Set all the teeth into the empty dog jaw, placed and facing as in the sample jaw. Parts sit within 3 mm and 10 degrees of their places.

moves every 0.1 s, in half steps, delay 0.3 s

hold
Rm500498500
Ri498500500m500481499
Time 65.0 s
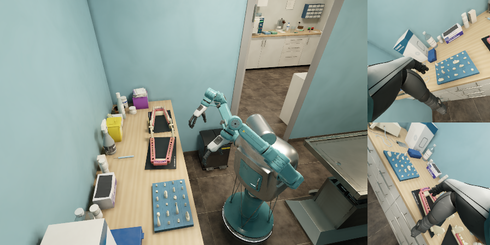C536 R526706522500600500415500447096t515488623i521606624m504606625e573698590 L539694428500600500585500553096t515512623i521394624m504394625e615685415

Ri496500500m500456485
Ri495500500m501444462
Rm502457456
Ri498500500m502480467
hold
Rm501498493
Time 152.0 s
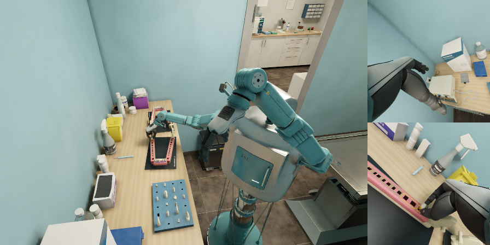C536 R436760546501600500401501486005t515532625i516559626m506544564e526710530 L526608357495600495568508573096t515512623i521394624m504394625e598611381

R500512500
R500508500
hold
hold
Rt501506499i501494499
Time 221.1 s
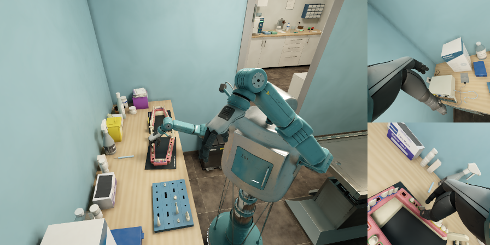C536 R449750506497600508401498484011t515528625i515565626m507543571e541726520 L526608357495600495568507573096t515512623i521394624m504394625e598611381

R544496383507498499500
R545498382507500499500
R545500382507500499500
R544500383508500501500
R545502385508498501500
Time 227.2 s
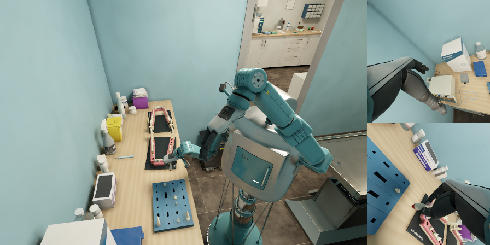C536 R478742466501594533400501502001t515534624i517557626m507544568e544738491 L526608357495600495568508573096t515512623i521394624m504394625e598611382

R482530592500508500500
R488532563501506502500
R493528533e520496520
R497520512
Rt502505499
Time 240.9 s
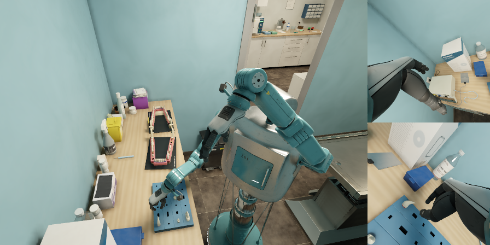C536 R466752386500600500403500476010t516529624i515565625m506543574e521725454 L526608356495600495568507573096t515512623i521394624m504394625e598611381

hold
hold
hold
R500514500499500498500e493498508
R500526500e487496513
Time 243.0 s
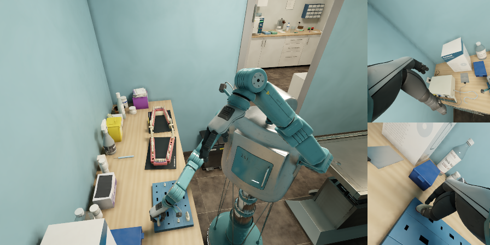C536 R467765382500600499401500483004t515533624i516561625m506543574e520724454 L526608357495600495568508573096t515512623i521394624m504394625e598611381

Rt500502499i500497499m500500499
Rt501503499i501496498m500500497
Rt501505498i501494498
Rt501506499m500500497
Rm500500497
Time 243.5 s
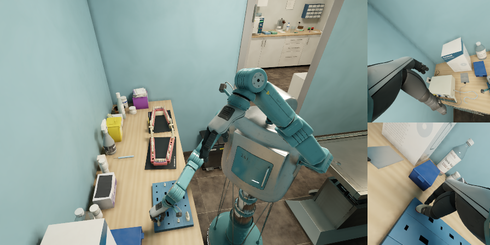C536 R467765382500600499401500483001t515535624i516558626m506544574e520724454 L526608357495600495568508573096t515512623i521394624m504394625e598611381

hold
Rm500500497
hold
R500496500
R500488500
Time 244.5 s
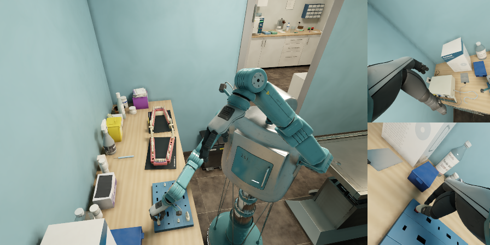C536 R466758382500600499401500483000t515535625i516557625m506544568e519723454 L526608357495600495568507573096t515512623i521394624m504394625e598611381

R481432600
R478448616e473500586
R476460620502502499500e478498593
R476468622
R477474624
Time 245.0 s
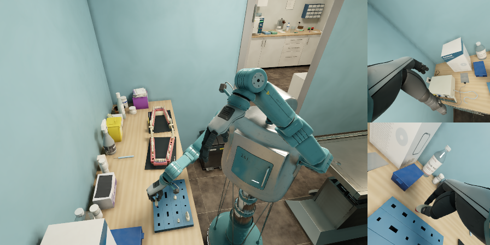C536 R462739404500600499401500483000t515535625i516557625m506544568e512723469 L526608356495600495568507573096t515512623i521394624m504394625e598611382

R475482625
R475488625
R475494625
R475498625
R475502625500502500500
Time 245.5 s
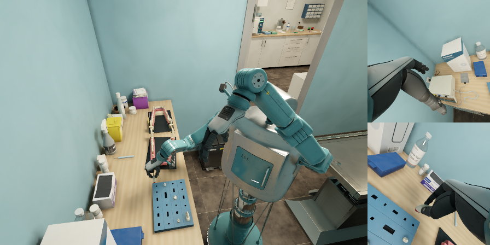C536 R456733433500600500401500484000t515535625i516557625m506544568e511722490 L526608357495600495568507573096t515512623i521394624m504394625e598611382

R475508625
R476516622503502500500
R476524622503502500500
R476536620
R477546611
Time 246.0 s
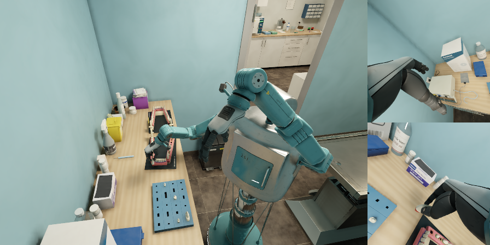C536 R450734467501600499401500484000t515535625i516557625m506544568e519719513 L526608357495600495568507573096t515512623i521394624m504394625e598611382

R483556586
R490558559
R495548529
R499530511
R498516501
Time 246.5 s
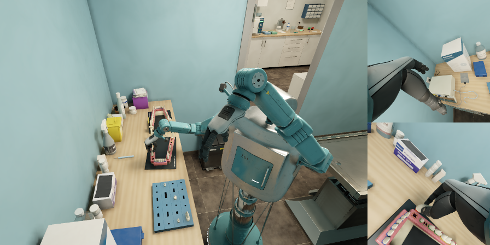C536 R444747495501600500401501485000t515535625i516557625m506544568e532720523 L526608357495600495568508573096t515512623i521394624m504394625e598611382

hold
hold
hold
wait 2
R501500502500502500500
R501502502498502501500
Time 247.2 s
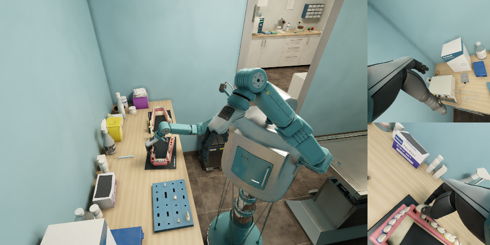C536 R444751497500600500401501485000t515535625i516557625m506544568e533721523 L526608357495600495568508573096t515512623i521394624m504394625e598611382

R503506500
R500510500
R500512500
R500512500
R500512500
R500512500
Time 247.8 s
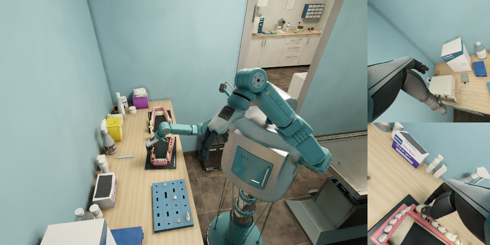C536 R444752497500600500401500486000t515535625i516557625m506544568e534722523 L526608357495600495568508573096t515512623i521394624m504394625e598611382

R500512500
R500512500
R500508500
hold
hold
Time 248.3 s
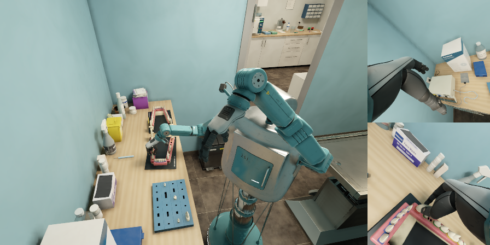C536 R444756497500600500401500486000t515535625i516557625m506544568e535723522 L526608357495600495568508573096t515512623i521394624m504394625e598611382

R500498500i501496499
Rt500502500i500498500
R500498500t500499500i499500500
R500496500i500501500
R500488500t500498500i500502500
R502478499500498500500t500498500i500503500
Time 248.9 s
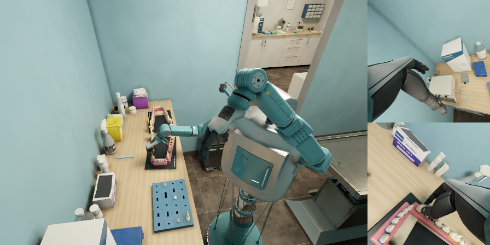C536 R444756497500600500401500486001t515535625i516558626m506544568e535723522 L526608357495600495568508573096t515512623i521394624m504394625e598611382

R507472487500484500500t500496500i499504500
R516472472500466500500t500499500i499502500m500500502
R525480458500448500500t500495500i499506500
R529488450500436500500t500495500i500506500m500501503
R532492443500432500500m500500502
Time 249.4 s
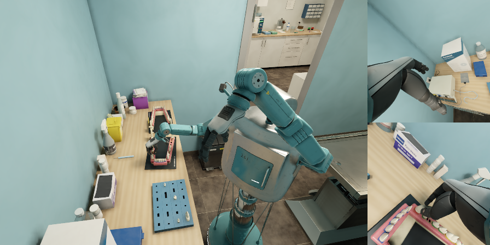C536 R445751495500600500402500478006t515531625i516561626m506544568e534721524 L526608357495600495568508573096t515512623i521394624m504394625e598611382

R532494443500432500500m500500502
R532498443499430498500m500500502
R533502444499430498500m500500502
R532502443499430498500m500500502
R532502443500430500500
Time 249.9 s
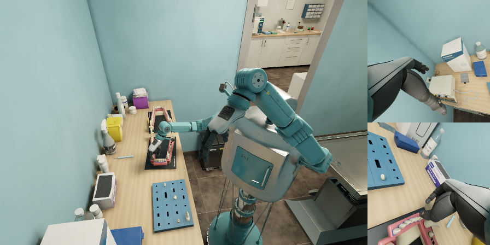C536 R453748481499600500431500428014t515526625i516567626m506544572e531715529 L526608357495600495568508573096t515512623i521394624m504394625e598611382

R532502443500432500500
R533502444499432498500
R533504444499430498500
R531506446500430500500
R530506444500432500500
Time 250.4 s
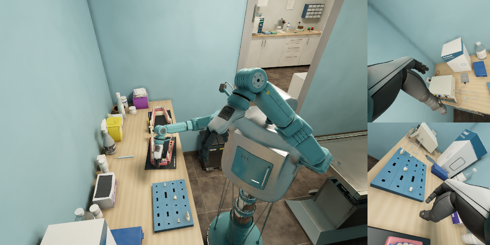C536 R462749465500600500488500401015t515526625i515567626m506544574e520710526 L526608357495600495568508573096t515512623i521394624m504394625e598611382

R532504443499432498500
R533506444499432498500
R533508444500432500500
R532508443500430500500
R533508442500430500500
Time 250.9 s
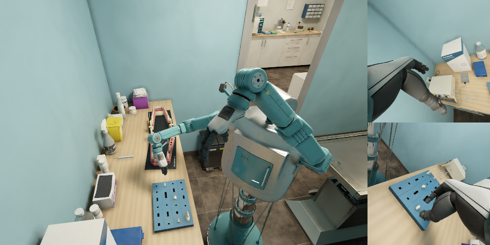C536 R471750451500600500550500413015t515526625i515567626m506544574e508708513 L526608357495600495568508573096t515512623i521394624m504394625e598611382

R533510442500432500500e467490424
R532512443500432500500e463476430
R531512446499432498500e467472427
R533514444499434498500e474476424
R527516454500442500500e482478431
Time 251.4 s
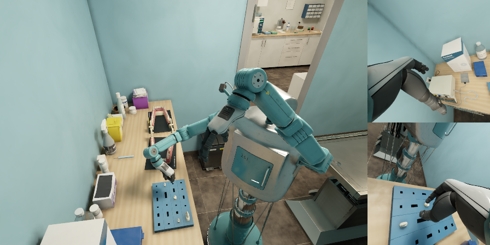C536 R479753435500600500592500460015t515526625i515567626m506544574e499706493 L526608357495600495568508573096t515512623i521394624m504394625e598611381

R523516462500454500500e488482441
R516514475500468500500e494490459
R509512485500482500500
R504508495500492500500
hold
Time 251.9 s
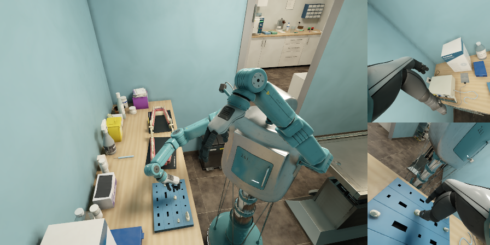C536 R486756423500600500599500511015t515526625i515567626m506544574e494701477 L526608356495600495568507573096t515512623i521394624m504394625e598611382

hold
hold
R497520500
R497540500
R500552500
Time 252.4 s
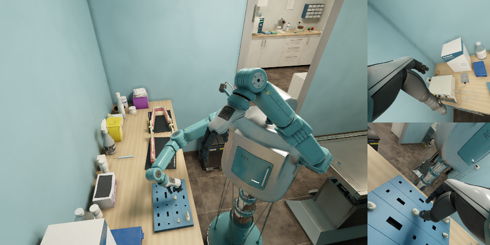C536 R487758422500600500599500517015t515526625i515567626m506544574e494702475 L526608357495600495568508573096t515512623i521394624m504394625e598611382

R500552500
R500540500
R500526500
R500516500
R500508500
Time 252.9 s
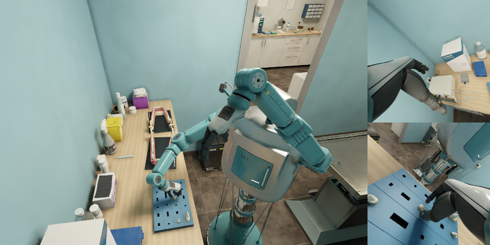C536 R487769422501600500599499517015t515526625i515567626m506544574e497705472 L526608357495600495568508573096t515512623i521394624m504394625e598611382

hold
Rt501504500i500496500
Rt500507500i500494500
Ri500493500
Rt500506499i500493499
Rt500506499i501493499
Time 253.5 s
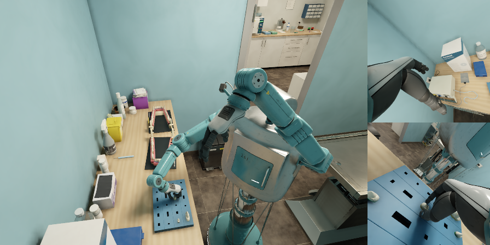C536 R487771421500600500599500517011t515529625i515565626m506544574e497706471 L526608357495600495568508573096t515512623i521394624m504394625e598611382

Rt500503499i500496499
Rt500507498i501492498m500500498
Rt501507498m500500497
Rt501508498i502491498
Rm500500497
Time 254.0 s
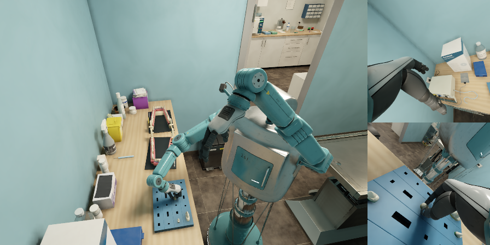C536 R487771422500600500599500517005t515533625i515561626m506544573e497706471 L526608357495600495568508573096t515512623i521394624m504394625e598611382

Rm500500497
hold
Rm500500497
hold
R500498500m500500497
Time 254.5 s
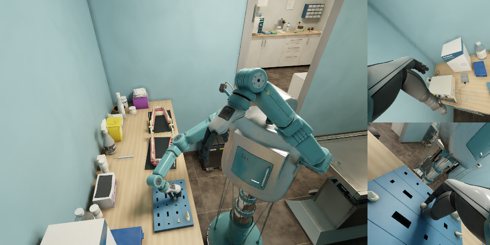C536 R487771421500600500599500517005t515533625i516560626m506544568e497706471 L526608357495600495568508573096t515512623i521394624m504394625e598611382

R500490500
R498468501
R498442504498504501500
R493418518498516501500
R488404540500532500500
R482412565502550499500
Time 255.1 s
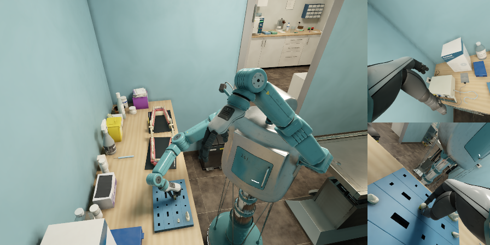C536 R487765422500600500599500516005t515533625i516560626m506544565e496704474 L526608356495600495568507573096t515512623i521394624m504394625e598611382

R477428581500562497500
R474448588499568498500e507444631
R477464588500570500500
R480474589500570500500
R482480587499568498500
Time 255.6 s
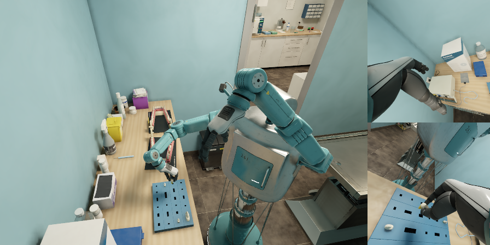C536 R482744439500600500595500470005t515533625i516560626m506544565e494694502 L526608357495600495568507573096t515512623i521394624m504394625e598611382

R482484587499568498500
R483488586500568500500
R483492586500570500500e537354535
R483496589501570502500e545392529 Le500500503
R482498592501570502500e553434535
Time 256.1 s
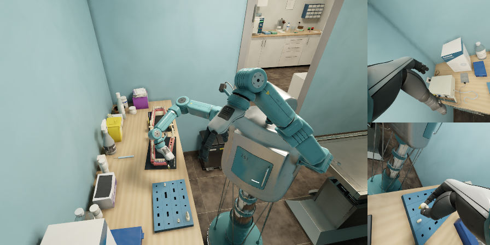C536 R477739462500600500559500419005t515533625i516560626m506544565e502662528 L526608357495600495568507573096t515512623i521394624m504394625e598611381

R488502593500570500500e560460542
R492504592500570500500e565476545
R494506590500570500500e568488546 Le500500500
R496508589500570500500e567498544
R498512590500570500500e569500540
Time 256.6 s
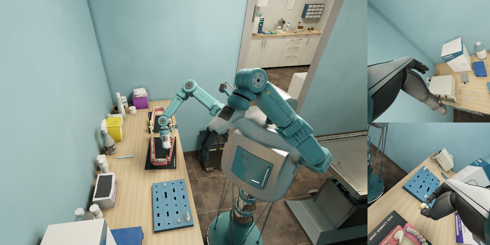C536 R473739486500600500498500400005t515533625i516560626m506544565e517644538 L526608357495600495568507573096t515512623i521394624m504394625e597611382

R500514591502568499500e564506534
R502516592502568499500t502507498i500492497m500500499e560508529
R501518590500568500500e556504523
R503518589500570500500e544500514
R504522590502570499500e529496508 Le498500501
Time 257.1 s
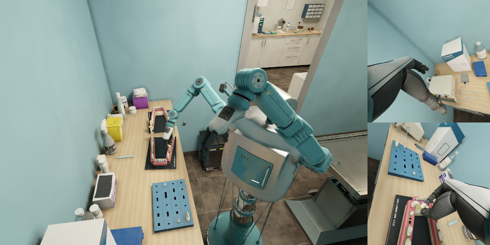C536 R473742510500600500439500421005t515533625i516560626m506544565e534645548 L526608357495600495568508573096t515512623i521394624m504394625e598611381

R505524592503568500500
R507528591501568502500
R510534588500568500500e476486488
R509536577500560500500e459492483
R506536561500546500500e454500483 Le500500503
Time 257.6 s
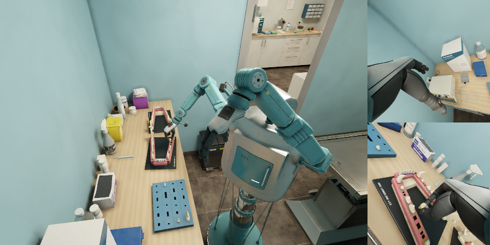C536 R474748534500600500404500473005t517532625i516559626m506544565e541644550 L526608357495600495568508573096t515512623i521394624m504394625e598611381

R504532538502530499500e463508488
R503524518503514500500e474510492 Le501500494
R502514506
R501506502500502500500t499508498i501493498
hold
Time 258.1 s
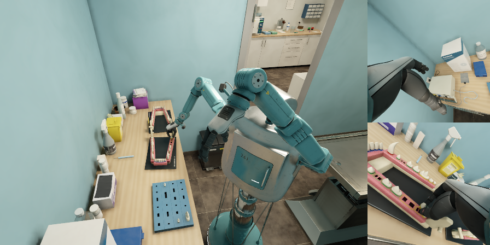C536 R475757548500600500400500509005t517532625i516559626m506544565e532645547 L526608357495600495568508573096t515512623i521394624m504394625e598611382

R500500500
hold
R500500500500498500500
R498502501500496500500
R498506501
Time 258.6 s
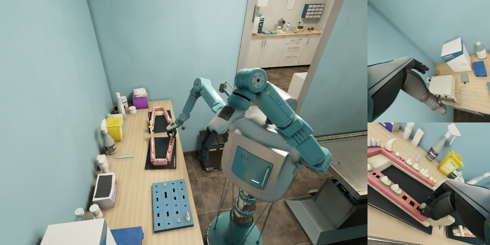C536 R476758548500600500401500510005t515532625i516560626m506544565e532645547 L526608357495600495568507573096t515512623i521394624m504394625e598611381

R497510500
R499512498
R500512500
R500512500
R500512500
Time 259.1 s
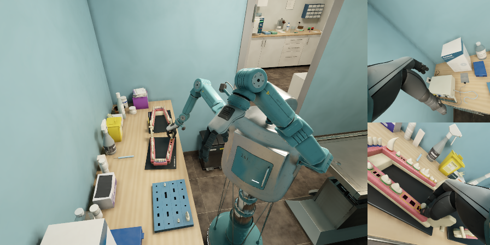C536 R475759548500600500400500508005t515532625i516560626m506544565e531647547 L526608357495600495568508573096t515512623i521394624m504394625e598611381

R500512500
R500512500
hold
hold
hold
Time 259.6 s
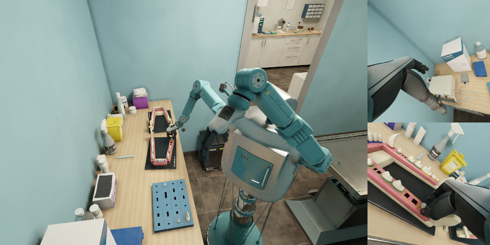C536 R475763548500600500400500509005t515532625i516560626m506544565e530650547 L526608357495600495568508573096t515512623i521394624m504394625e598611381

Rt500505499i501496499
Rt500501500i500499500
Rt500499500i500501500
R501496502t500499500i500501500
R500490500t500498500i500502500
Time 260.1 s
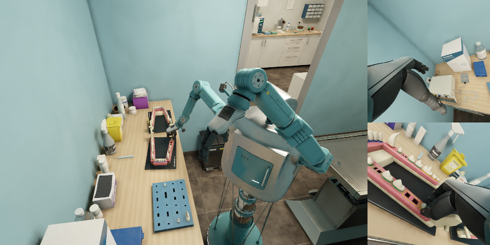C536 R475763548500600500400500509006t515532625i516560626m506544565e530650547 L526608357495600495568508573096t515512623i521394624m504394625e598611381

R502480499t500497500i499503500
R502458499t500494499i499506499m500500502
R500436500t500500499i500501499m500498504
R500412500t500501500i500501500m500497505
R499400498t500502500m500498504
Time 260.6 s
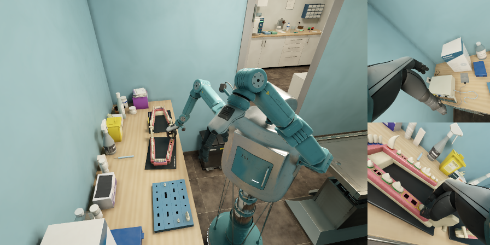C536 R475758548500600500400500509011t515528625i515564626m506544565e532646547 L526608357495600495568508573096t515512623i521394624m504394625e598611381

R499406498m500500502
R500426500m500500502
R500452500m500500502
R500472500m500500502
Rm500501502
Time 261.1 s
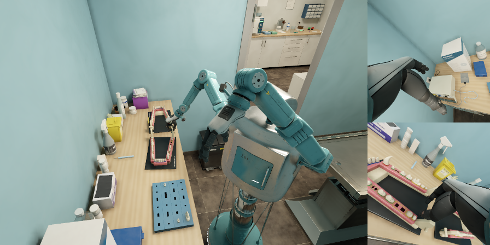C536 R475735548500600500400500509010t515529624i515565626m506542570e540628542 L526608356495600495568508573096t515512623i521394624m504394625e598611381

hold
R500500500
Rm500501502
hold
R498500497500498500500
R492502486499494498500
R486502468498490497500
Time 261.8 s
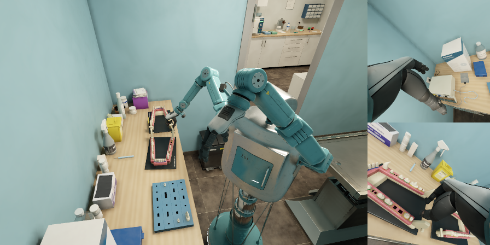C536 R475731548500600500400500509010t515529624i515565626m507543574e542626542 L526608357495600495568508573096t515512623i521394624m504394625e598611381

R481504452496484495500
R477506434495478494500
R474506417494472492500
R474506401493468491500
R477506389494464489500
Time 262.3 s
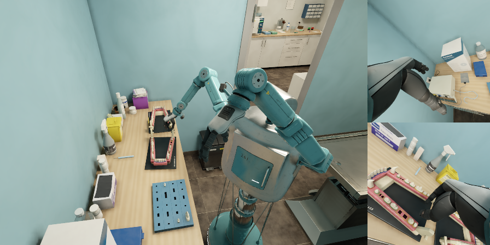C536 R472732540503600498400503499010t515529624i515565626m507543574e539626541 L526608357495600495568508573096t515512623i521394624m504394625e598611381

R483506377493460488500e455516487
R491504368493458488500e457524490
R499502364493454488500e456526489
R508500360493452488500e452530487
R515496359493452488500e451534485
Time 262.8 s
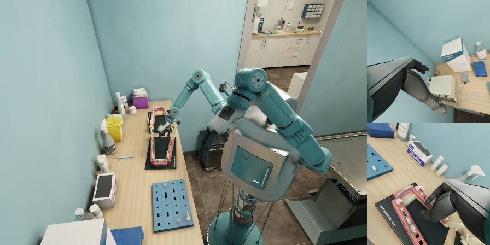C536 R467733507515599495408513463010t515529624i515565626m507543574e526630537 L526608356495600495568507573096t515512623i521394624m504394625e598611381

R523492363494452489500e452538484
R531486370495450491500e454540483
R534480378495452494500e457544483 Le499500506
R537476388495456496500e461546482
R536470399494458499500e465548484 Le500500503
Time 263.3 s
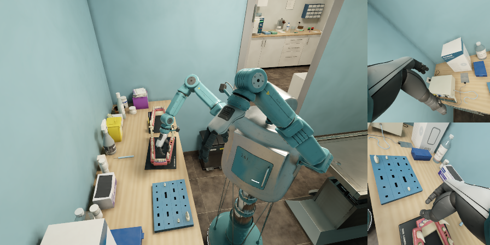C536 R472732471527596501435519426010t515529624i515565626m507543574e513638532 L526608356495600495568508573096t515512623i521394624m504394625e598611381

R530464411494462502500e469550486
R526460422495468506500e473552488 Le500500497
R521458436495474509500e479552489
R514454449495478509500e483550491 Le502500496
R508454461494482512500
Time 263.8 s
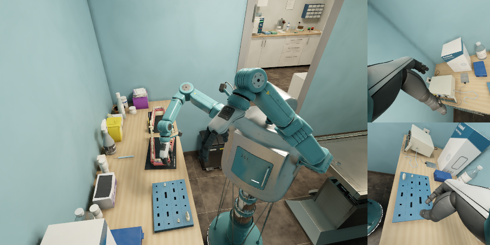C536 R481723446524597507466516407010t515529624i515565626m507543574e504651528 L526608357495600495568508573096t515512623i521394624m504394625e598611382

R501454472494488512500
R495456481494494512500e495548496
R490458490494498512500e499542498
R486460498494502512500e500538500
R485464507496504511500e504538502 Le500500497
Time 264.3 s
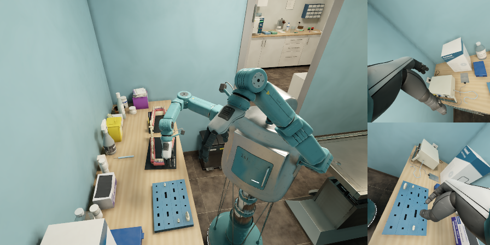C536 R482712437513599506478508403010t515529624i515565626m507543574e501664526 L526608356495600495568507573096t515512623i521394624m504394625e598611382

R486470511497506510500e504534502
R485470509497506510500e504526502
R486476511498508507500e504522502
R487482513496506505500e505518504
R491488512498506504500 Le500500500
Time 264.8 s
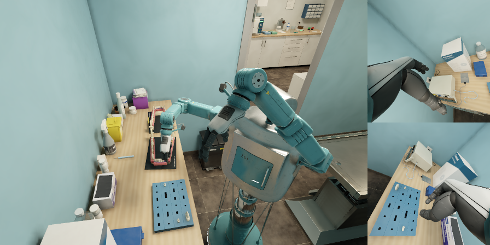C536 R478702438503600502474502404010t515529624i515565626m507543574e501673526 L526608357495600495568508573096t515512623i521394624m504394625e598611382

R495492509500504503500
hold
hold
hold
hold
